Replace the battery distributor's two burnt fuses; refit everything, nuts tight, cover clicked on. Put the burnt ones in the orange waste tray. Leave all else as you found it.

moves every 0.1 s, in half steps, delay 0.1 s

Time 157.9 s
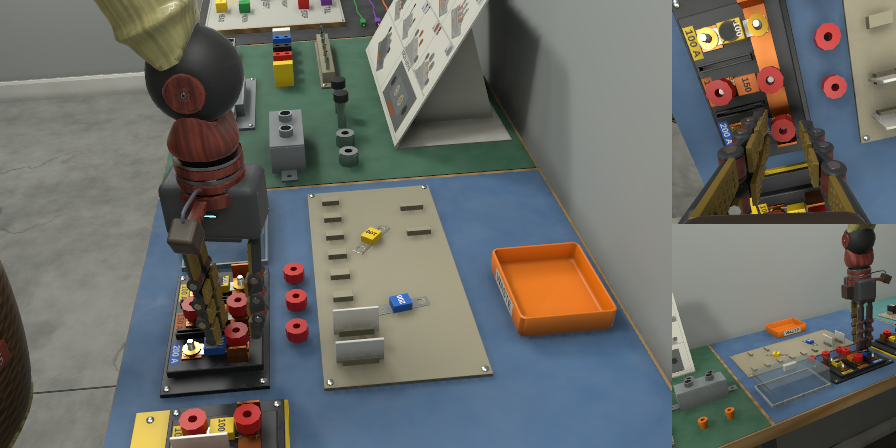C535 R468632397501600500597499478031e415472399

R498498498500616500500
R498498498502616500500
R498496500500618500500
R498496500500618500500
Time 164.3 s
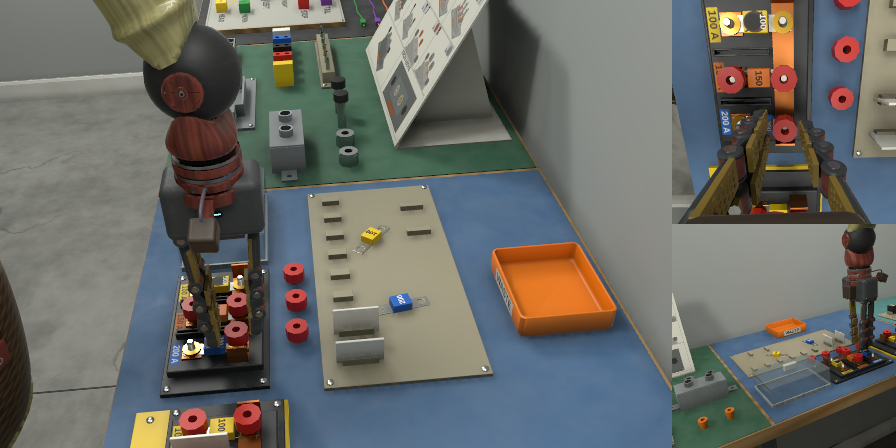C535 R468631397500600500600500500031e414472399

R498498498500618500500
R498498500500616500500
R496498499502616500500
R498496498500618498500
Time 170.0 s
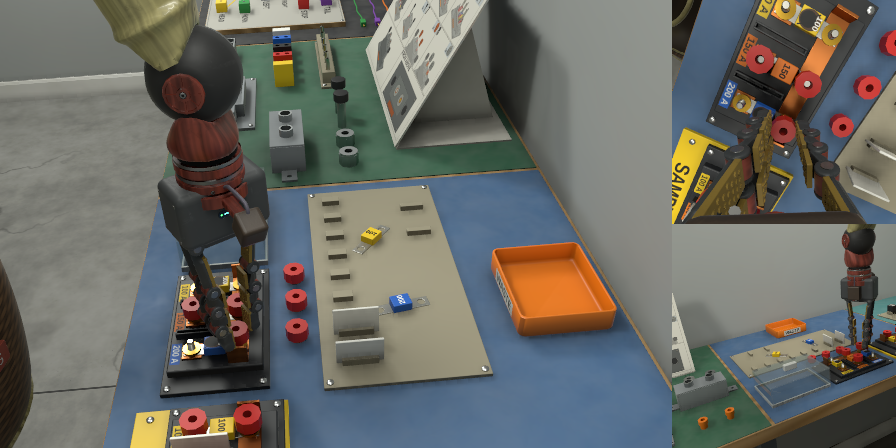C535 R468632397501600500576500565023e414472399

R498496498500476500500
hold
hold
hold
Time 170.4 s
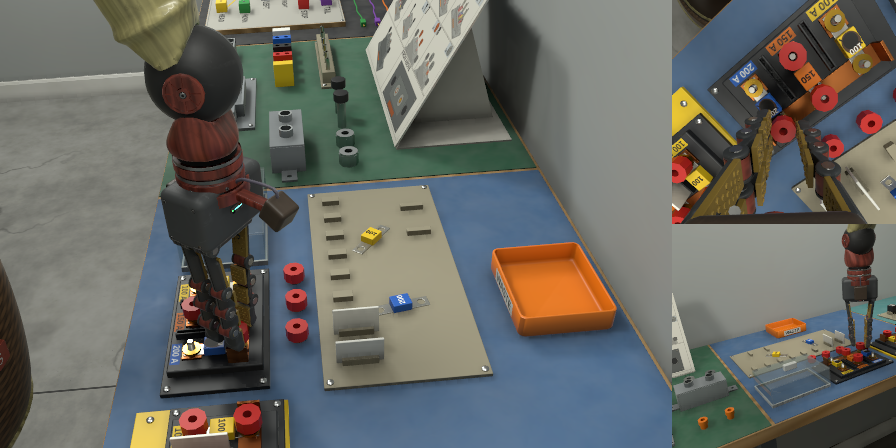C535 R468632397500600500552500585027e414472399

R498496500500508500500
R498496500500550500500
R498496498500594500500
R496496497500612500500
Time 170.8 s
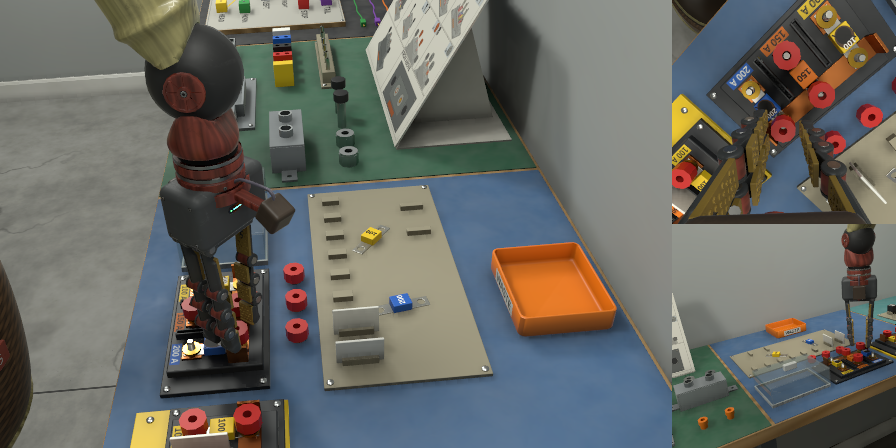C535 R468631397500600500565500576031e414472399

R496496497500616500500
R498498500500618500500
R498498500500618498500
R498498498500618498500
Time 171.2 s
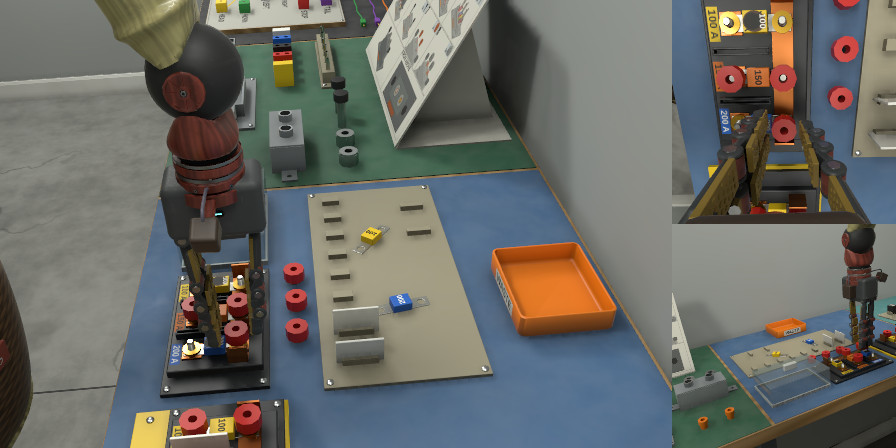C535 R468631397500600500600500500031e414472399

R496496497500616500500
R498496498500616500500
R498496500500618500500
R498498500502618500500
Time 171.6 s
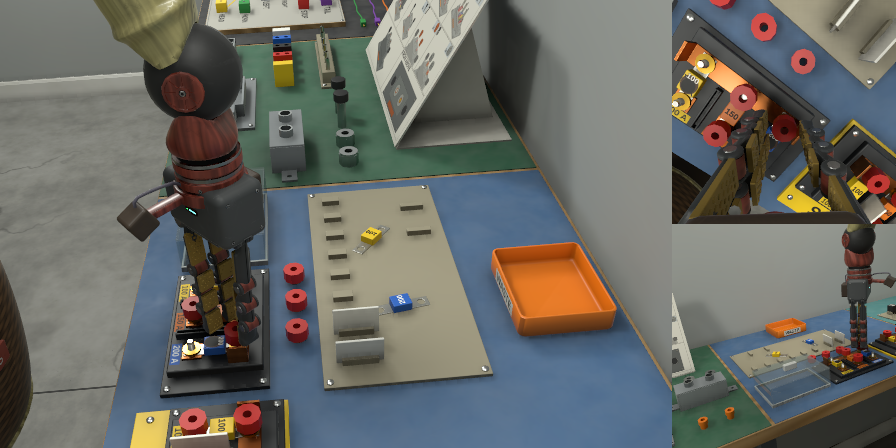C535 R468631397501600500563499423031e414472399

R498498498500616500500
R498498498500616500500
R498496500500618498500
R496496497500618498500
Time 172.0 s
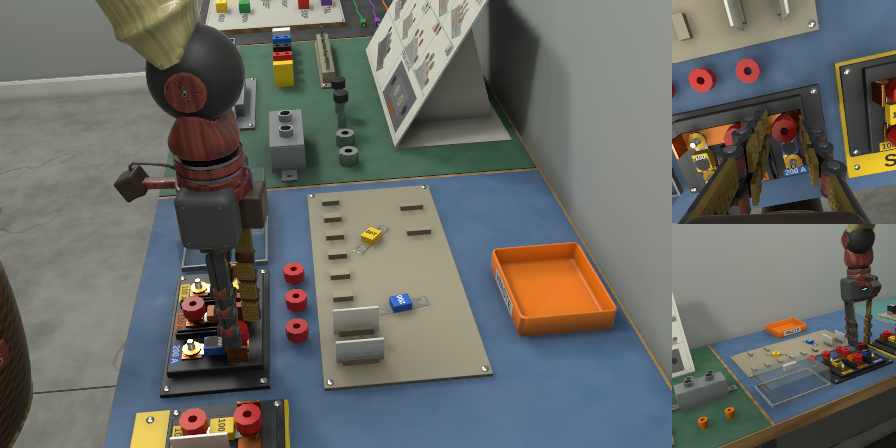C535 R468632397500600500480500402031e414472399

R496496497500616500500
R498498498502616500500
R500498500500618500500
R498498500500618500500
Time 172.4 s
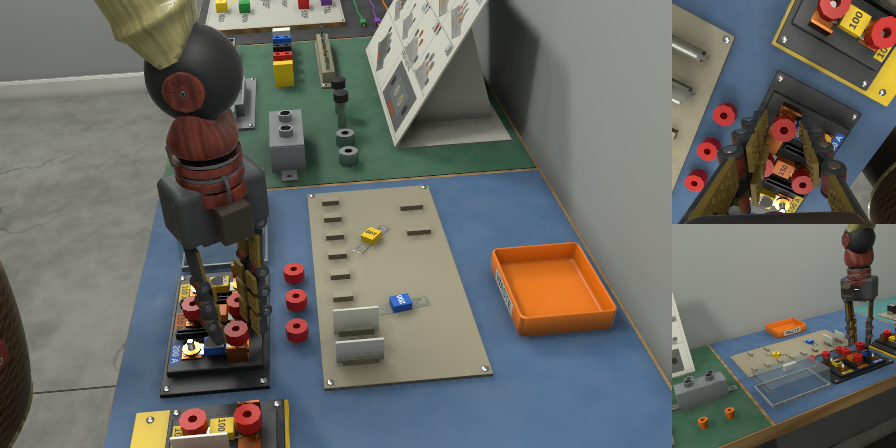C535 R468631397500600500412500453031e414472399

R496496499500616498500
R496498497500616498500
R498498498500618500500
R498498498500618500500
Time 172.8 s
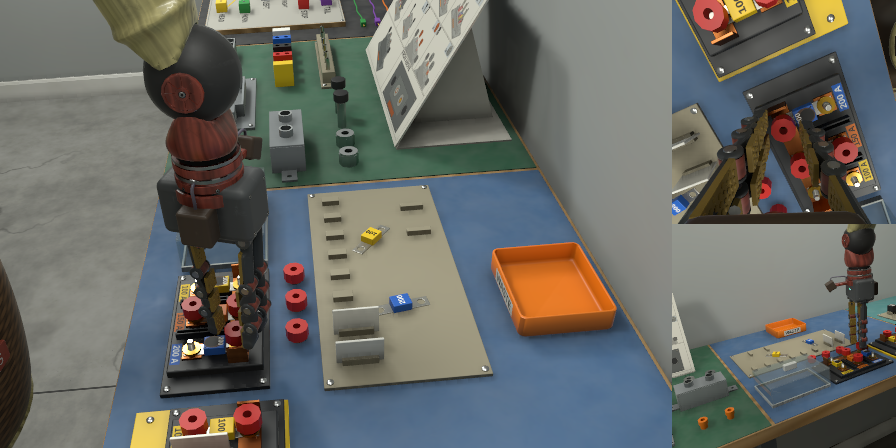C535 R468632397501600500408501538031e414472399

R498498500500610500500
R496498499500568500500
R498496498500524498500
R498496498
